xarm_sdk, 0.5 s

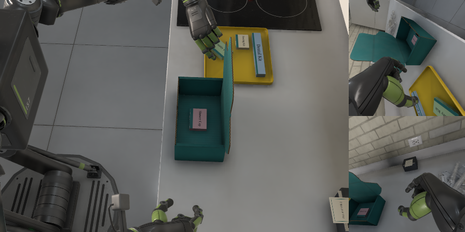R 509 -340 193, 17 80 -57, 98 -21 0, 24, tips 15 20 124, 15 74 126, 6 43 74, -10 40 66, -21 39 60. L 578 205 112, 55 1 -83, -1 100 1, 47, tips 15 -4 124, 15 -89 125, 6 -43 74, -10 -40 66, -21 -39 59. Base. Camera 506 -711 1023, -2 58 -81, 100 5 0
right.set_servo_cartesian([508.5, -340.5, 192.8, -179.9, -55.3, 78.0])
right.set_gripper_position(215)
right.move_thumb(15.1, 19.7, 124.0)
right.move_index(14.9, 74.5, 125.6)
right.move_middle(6.3, 43.5, 74.0)
right.move_ring(-9.8, 40.3, 66.3)
right.move_little(-21.3, 38.9, 60.0)
left.set_servo_cartesian([577.8, 205.0, 112.2, 179.5, 33.5, -179.6])
left.set_gripper_position(419)
left.move_thumb(14.8, -3.9, 124.4)
left.move_index(15.2, -89.2, 125.1)
left.move_middle(6.3, -43.3, 74.0)
left.move_ring(-9.8, -40.0, 65.8)
left.move_little(-21.3, -39.3, 59.4)
base.move(0.0, 0.0, 0.0)

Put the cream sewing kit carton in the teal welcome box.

right.set_servo_cartesian([508.6, -340.1, 192.8, -179.9, -55.2, 78.0])
right.set_gripper_position(216)
right.move_thumb(15.2, 19.4, 124.1)
right.move_index(14.7, 74.6, 125.6)
right.move_middle(6.3, 43.5, 74.2)
right.move_ring(-9.8, 39.9, 65.5)
right.move_little(-21.0, 38.9, 60.1)
left.set_servo_cartesian([648.0, 296.2, 74.0, 179.4, 34.6, -179.6])
left.move_thumb(14.6, -4.1, 124.4)
left.move_index(15.2, -89.4, 125.1)
left.move_middle(6.3, -43.3, 74.2)
left.move_ring(-9.9, -40.0, 65.7)
left.move_little(-20.7, -38.9, 59.6)
base.move(0.0, -0.1, 0.0)
